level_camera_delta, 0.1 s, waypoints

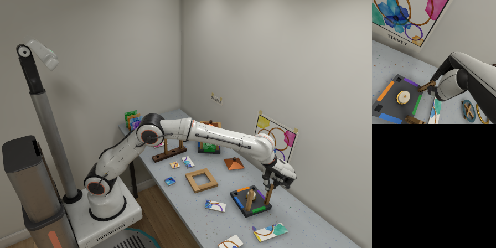R 404 759 742, -2 100 -2, 95 3 30, 3, tips 22 47 177, 23 80 179, 9 64 89, -14 61 80, -31 59 72. Base. Camera 903, 1 51 86, 100 -2 0

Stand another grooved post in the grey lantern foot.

R499499500500500500501t500499500i499501500m500500500r500500500l501500500 B500500500
